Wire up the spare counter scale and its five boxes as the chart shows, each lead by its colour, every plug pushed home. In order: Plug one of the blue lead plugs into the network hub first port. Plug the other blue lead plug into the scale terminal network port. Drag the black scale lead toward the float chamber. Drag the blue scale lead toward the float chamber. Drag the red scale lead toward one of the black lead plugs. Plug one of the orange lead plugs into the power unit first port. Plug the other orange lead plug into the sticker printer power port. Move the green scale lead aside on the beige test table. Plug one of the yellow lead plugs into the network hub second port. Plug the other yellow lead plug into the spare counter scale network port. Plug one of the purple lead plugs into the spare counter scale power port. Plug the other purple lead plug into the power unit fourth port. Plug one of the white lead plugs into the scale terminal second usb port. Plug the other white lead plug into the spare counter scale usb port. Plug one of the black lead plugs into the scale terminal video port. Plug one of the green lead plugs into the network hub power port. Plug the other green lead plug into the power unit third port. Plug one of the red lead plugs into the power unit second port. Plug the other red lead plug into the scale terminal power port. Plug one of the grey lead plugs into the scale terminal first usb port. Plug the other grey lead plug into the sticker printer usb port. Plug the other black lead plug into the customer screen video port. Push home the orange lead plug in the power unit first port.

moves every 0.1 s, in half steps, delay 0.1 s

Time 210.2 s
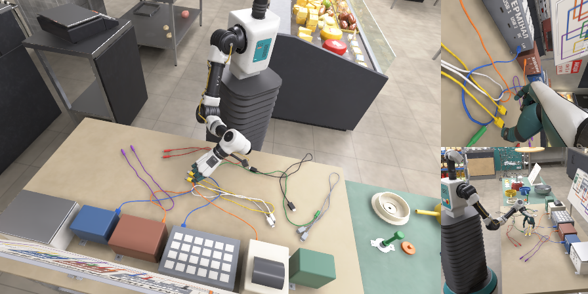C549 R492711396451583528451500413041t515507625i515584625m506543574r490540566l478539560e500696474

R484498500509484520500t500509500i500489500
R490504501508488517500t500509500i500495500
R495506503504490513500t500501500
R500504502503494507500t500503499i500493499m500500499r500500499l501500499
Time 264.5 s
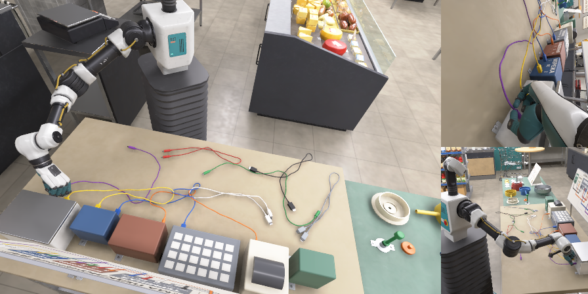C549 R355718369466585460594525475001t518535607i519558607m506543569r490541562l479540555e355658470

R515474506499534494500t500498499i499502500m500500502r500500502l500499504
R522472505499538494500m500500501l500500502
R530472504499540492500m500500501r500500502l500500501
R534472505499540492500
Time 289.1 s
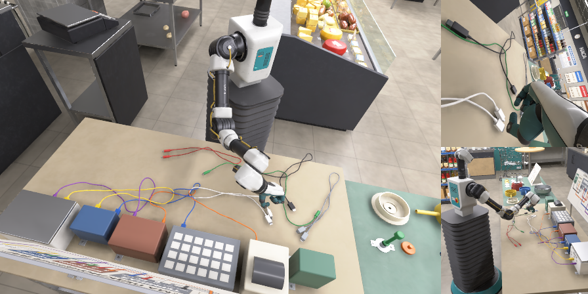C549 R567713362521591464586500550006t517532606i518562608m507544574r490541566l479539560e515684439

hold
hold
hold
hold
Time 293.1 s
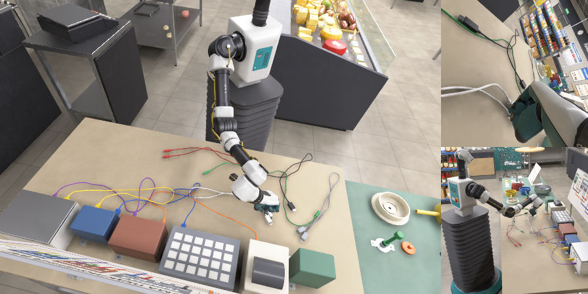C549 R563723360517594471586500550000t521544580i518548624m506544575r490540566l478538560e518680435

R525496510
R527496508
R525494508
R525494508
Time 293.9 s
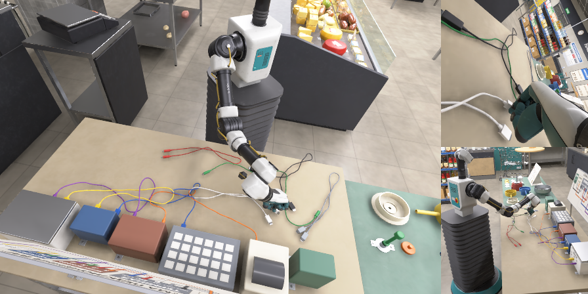C549 R572722362517594470586500550000t521544580i518548624m506544575r490540566l478538560e524681437

R499454504
R500444502
R500444502
R502454502
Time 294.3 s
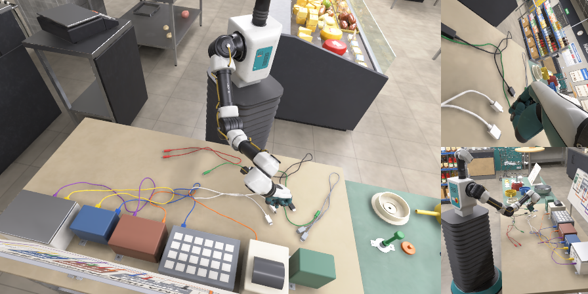C549 R573712362518594470586500550000t521544580i518548624m506544575r490540566l478538560e524680436

R502474502
R502486502
R499496504
hold
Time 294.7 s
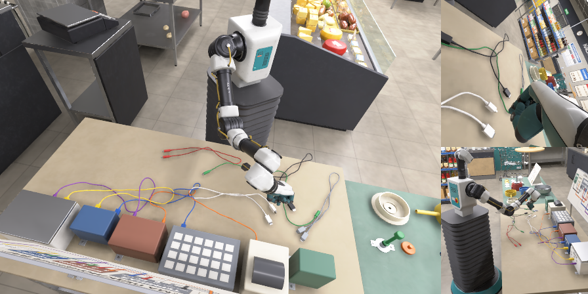C549 R573708362517594470586500550000t521544580i518548624m506544575r490540566l478538560e525679435

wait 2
R505510509
R510524518
R513534522
R511538520
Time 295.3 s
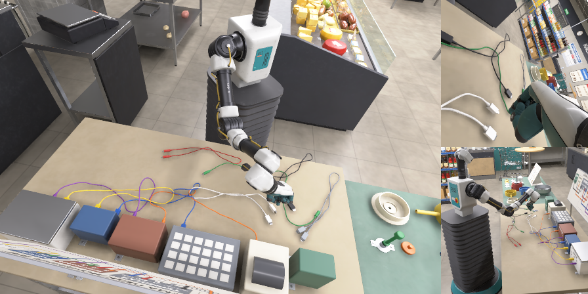C549 R573711363517594470586500550000t521544580i518548624m506544575r490540566l478538560e525680436

R510538518
R508540515
R507532511
R501522506
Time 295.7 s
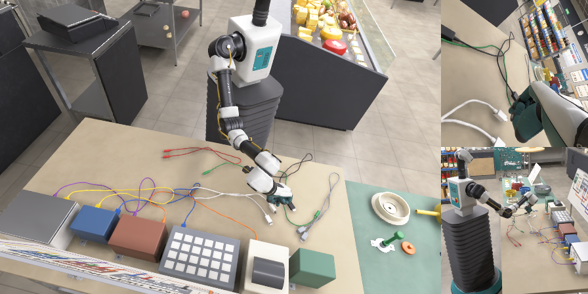C549 R576720367517594470586500550000t521544580i518548624m506544575r490540566l478538560e526684441

R494510501
R486500496
R483496494
R483494494
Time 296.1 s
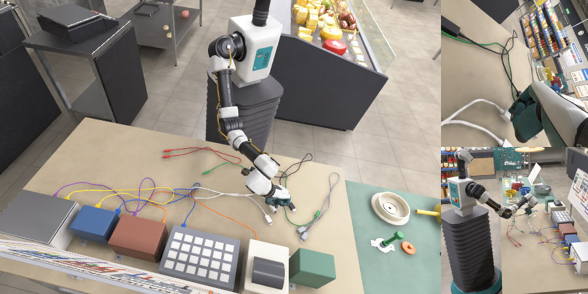C549 R574723366517594470586500550000t521544580i518548624m506544575r490540566l478538560e525685441

R483494494
R483492494
R482492496
R484492496
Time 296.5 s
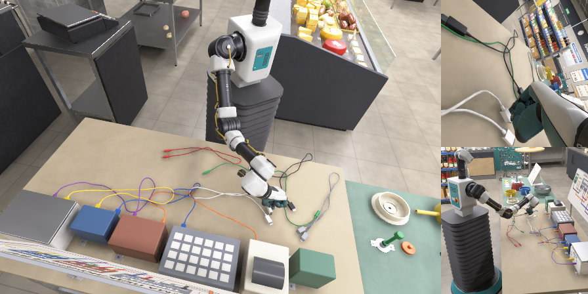C549 R570722364517594470586500550000t521544580i518548625m506544575r490540566l478538560e522684439

R490492499
hold
hold
hold
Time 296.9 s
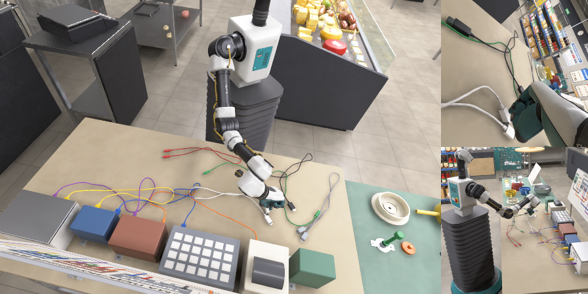C549 R568722364517594470586500550000t521544580i518548625m506544575r490540566l478538560e521683439

R500484502
R498472500
R484472498
R470486498
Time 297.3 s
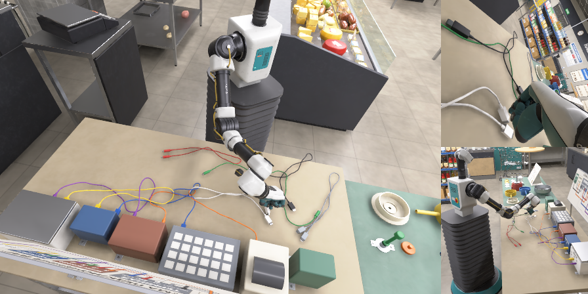C549 R568719363517594470586500550000t521544580i518548625m506544575r490540566l478538560e520683438

R464502497
R470512498
R482520499
R496520501
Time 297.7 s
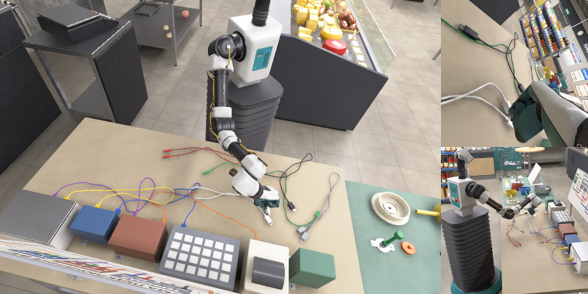C549 R562719362517594470586500550000t521544580i518548625m506544575r490540566l478538560e515683438

R506514503
R509502505
R509496505
R510496503
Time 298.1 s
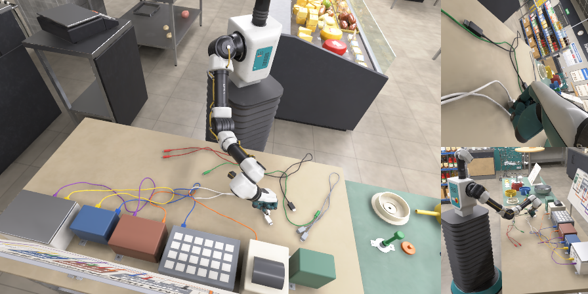C549 R562723362517594470586500550000t521544580i518548625m506544575r490540566l478538560e516683438

R510494503
R508490503
R508490503
R508490503
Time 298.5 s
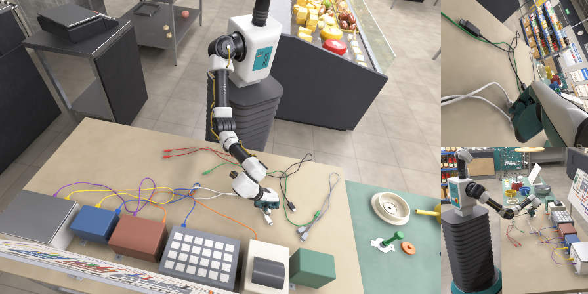C549 R563722363517594470586500550000t521544580i518548625m506544575r490540566l478538560e517683438

R509490505
R509490505
R510492503
R508492503
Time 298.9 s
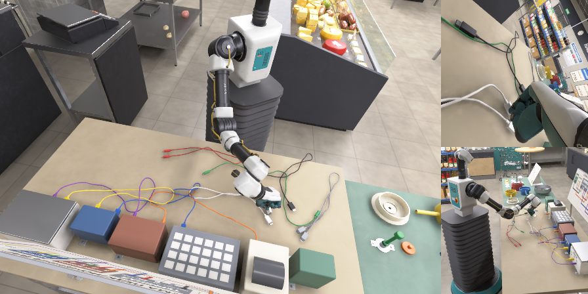C549 R565721363517594470586500550000t521544580i518548625m506544575r490540566l478538560e519683438

R510494503
R511494506
R514496504
R514498504
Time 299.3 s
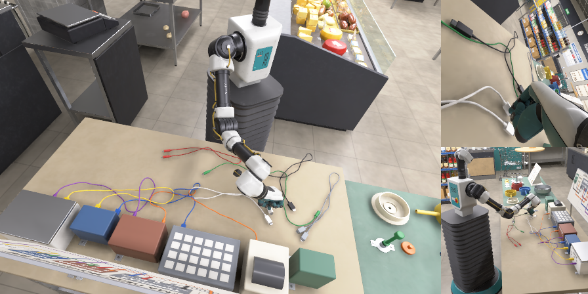C549 R567720363517594470586500550000t521544580i518548624m506544575r490540566l478538560e520683438

R514500504
R513500506
hold
R504498503
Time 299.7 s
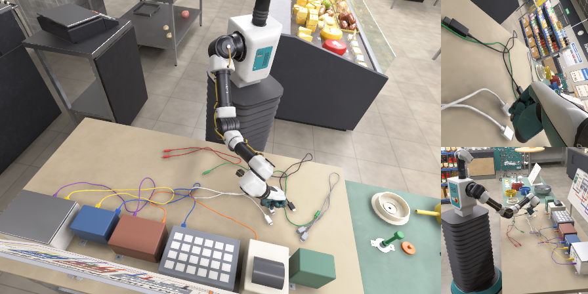C549 R570721364517594470586500550000t521544580i518548624m506544575r490540566l478538560e522683439

hold
hold
hold
R504492503496506497500i499501500
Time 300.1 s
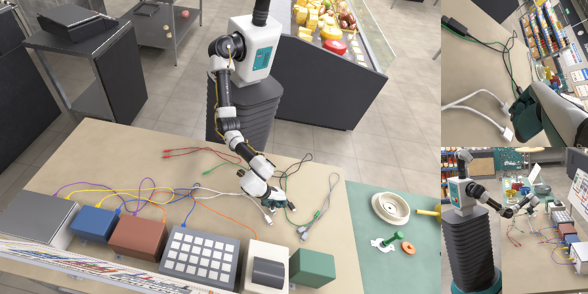C549 R570721364517594470586500550000t521544580i518548624m506544575r490540566l478538560e522683438

R512486498491512495500
R530480490485520494500
R551476479479526491500i500502501
R573476470477528491500i500502501
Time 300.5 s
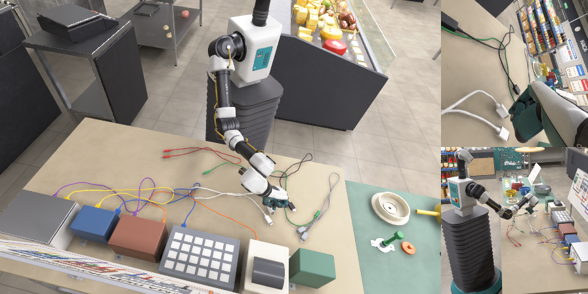C549 R573719362517591463590500543000t521544580i517546624m506544574r490540566l478538560e522685441

R588476462477530493500
R595478455475530492500
R593484457475530494500
R580492465474530496500
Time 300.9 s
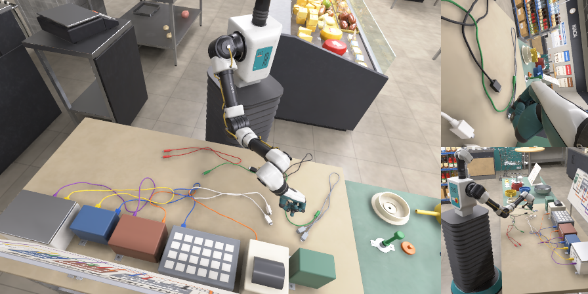C549 R591715352512582444598500521000t521544580i518548625m506544574r490540566l478538560e539684445

R564496473474528496500
R540502486478522499500
R521502495484516500500
R508502501492510501500
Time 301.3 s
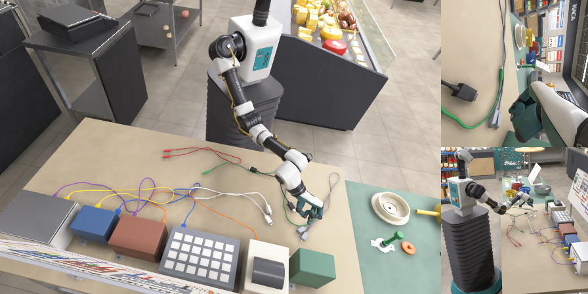C549 R602714346502573431600500504000t521544580i518548625m506544574r490540566l478538560e548683450

R502500502496504499500
R502498502
hold
R502498502
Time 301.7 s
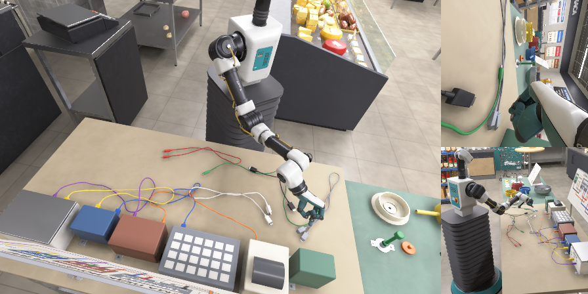C549 R603715346501571430600500501000t521544580i518548625m506544574r490540566l478538560e548683450

R504512503
R504526503
R504534501
R504536501
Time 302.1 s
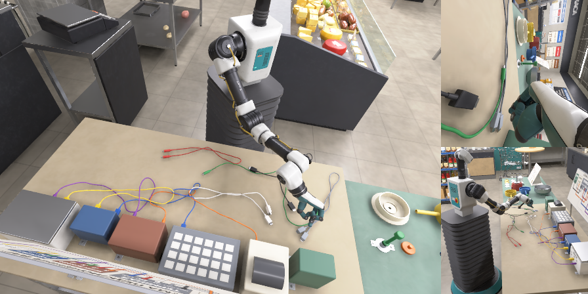C549 R603718346501571430600500501000t521544580i518548625m506544574r490540566l478538560e549683450

R502528500
R502520500
R509508495
R516502490
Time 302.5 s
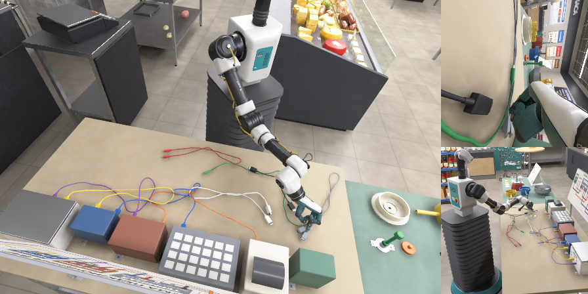C549 R604724345501571429600500501000t521544580i518548625m506544574r490540566l478538560e549682450

R521502483
R525502477i499503501
R527502478
R523500483i499505501
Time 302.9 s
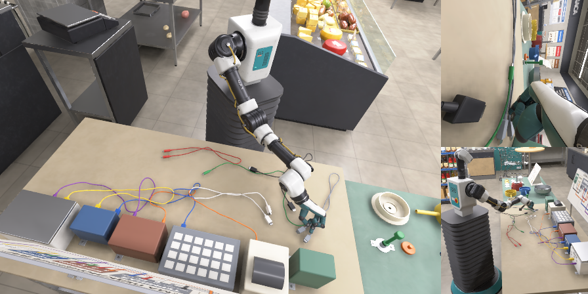C549 R608725341501571429600500501000t521544580i518545624m506544574r490540566l478538560e552673443

R511488495500500500500
R501472504
R497454508
R497442506i500502501
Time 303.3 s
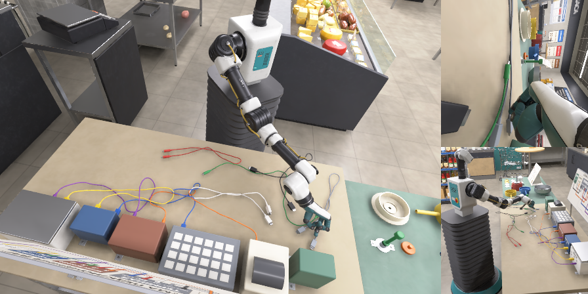C549 R610723339500571429600500501000t521544580i517546624m506544574r490540566l478538560e553672442

R499444506
R499454504
R500472502
hold
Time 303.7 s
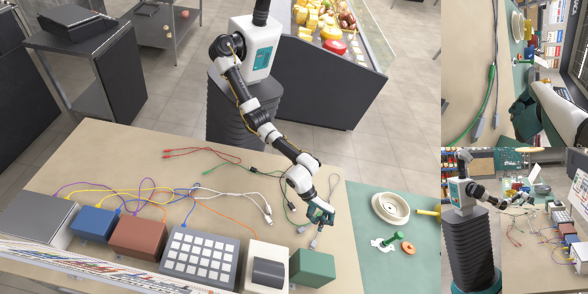C549 R610713340501571429600500501000t521544580i517548625m506544574r490540566l478538560e553674444

hold
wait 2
Rt499501508i498508502
Rt498492529i497527504
Rt496468542i498541502
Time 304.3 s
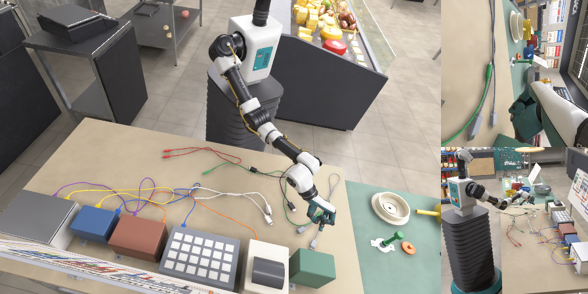C549 R609712340501571429600500501000t521544582i517550625m506544574r490540566l478538560e553674444

Rt495449533i499548497l501500500
Rt496455514i500535495
Rt498472500
hold
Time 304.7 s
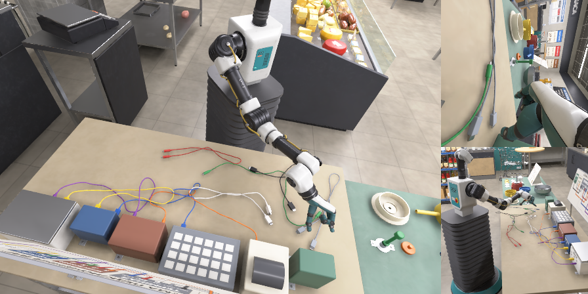C549 R609712340501571429600500501062t515495625i515601625m506544574r490540566l478538560e553674444

hold
hold
R488492512500492500500t500510501i500493501
R471488522500484500500t500511501i500488501
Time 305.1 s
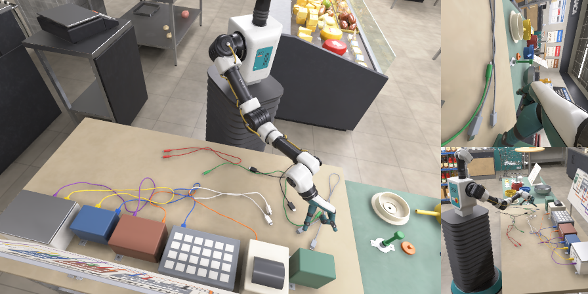C549 R609711340502571429600500503067t515491624i515602625m506544574r490540566l478538560e552675444

R444486539500480500500t500514501i500488501
R426488554500480500500t500512500i500493499
R412490564500480500500t500512500i500492499
R410492566500480500500t500512500i500491500
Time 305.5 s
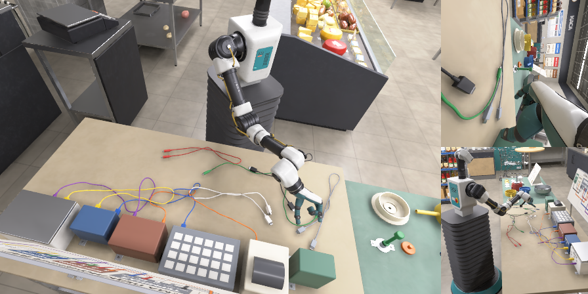C549 R595709350512570430599500516043t515508625i515588626m506544574r490540566l478538560e540688451

R408496566500480500500t500511500i500489500
R408500566500482500500t500510500i500488500
R412502562502480502500t500509500i500488500
R419504557502480502500t500499500i500498500
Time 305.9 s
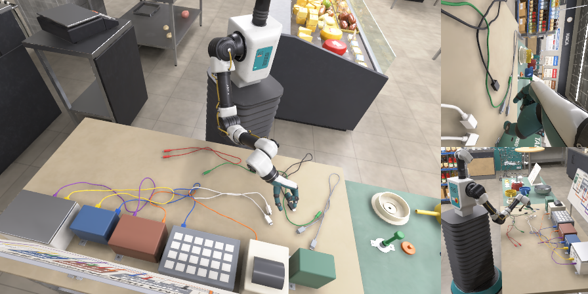C549 R579709362520570431596500528026t515519625i515575626m506544574r490540566l478538560e525696456

R440508542502480500500t500508498i501490498m500500498r500500498l501501498
R462510529502482500500t500500499i500497499m500499500r499500500l500501500
R482504514500488500500t501509498i501489498m500500499r500500499l500501499
Rt500501501i500501501m500500501r500500501l500500501
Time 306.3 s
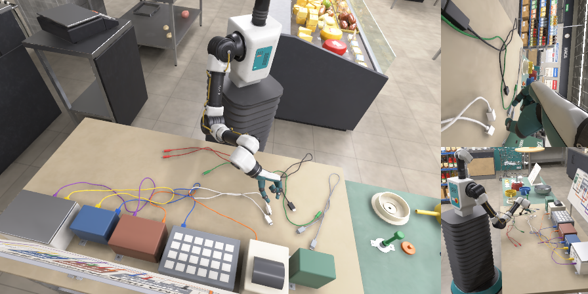C549 R568711370528571435591501540017t515524624i516568625m506543574r490540565l479539559e506698459

Rt500505500i500496500m500501500r500500499l501500500
Rt499498501i499504501m500500501r500500501
R500498502
hold
R500498502
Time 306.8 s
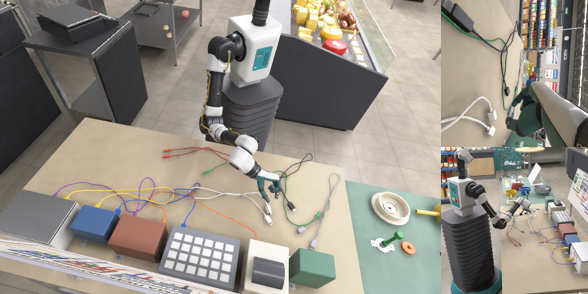C549 R568711370529570435591500541016t515525624i515568625m506543574r490540566l479539559e505698459

R500500500
hold
R500496502
hold
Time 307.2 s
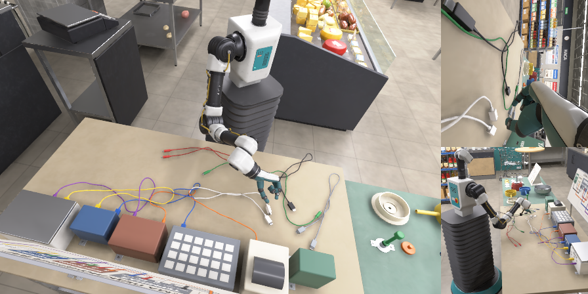C549 R568712369529570435591500541016t515525624i515568625m506543574r490540566l479539559e504698459

hold
R490504497500506500500t500503500i500498500
R481510489500510500500t501510498i501491498m500500498r500500498l500500499
R472518482500512500500t500504499i500497499m499500500r500500499l500499500
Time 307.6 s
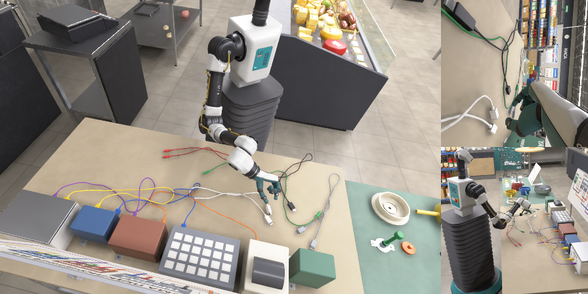C549 R566713369527571435592500539014t515526624i515567625m506543574r490540566l479539559e504698459

R470522482500512500500t501510498i501490498m500500498r500500498l500500499
R470528482500510500500t500499500i500500501m500500501r500500501l500500501
R474532484t501507498i501492498m500500498r500500499l500500499
R483532492500502500500t500498501i500501501m500500501r500500501l500500501
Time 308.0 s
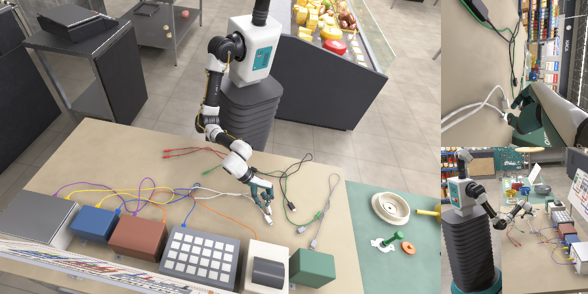C549 R559719364523571433595500532003t516534623i516559624m506543573r490540565l479539559e499697459

R492526497t500506499i500494498m500500499r500500499l500500499
R500514502t499494502i499507502m500500502r500500501l500500501
R506502503
R509496505
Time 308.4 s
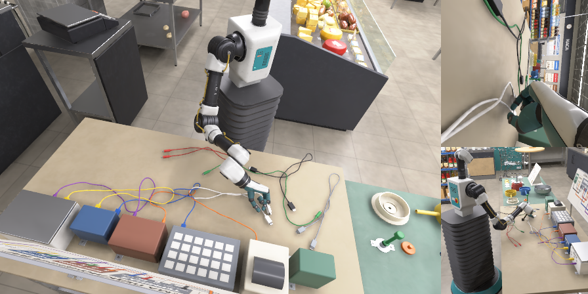C549 R559723363522571433595500532006t515532624i516562625m506543574r490540565l478539559e499697460

R512494504
R512492504
R512490504
R509488505
